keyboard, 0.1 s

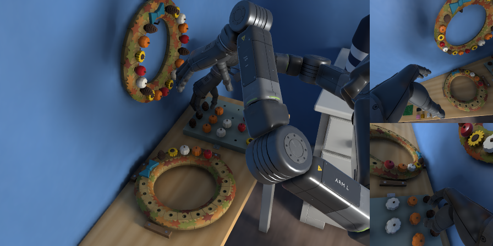R 26 1046 1264, 0 100 0, -93 0 -37, 36, tips 15 21 124, 24 73 126, 6 72 125, -10 40 66, -22 39 60. L 20 657 886, 0 100 0, 97 0 -23, 96, tips 15 12 123, 21 -106 124, 4 -106 125, -13 -107 122, -28 -104 102. Base. Camera 1139, -3 66 75, 100 5 0

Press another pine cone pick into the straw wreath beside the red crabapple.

R> f3 w18 e1
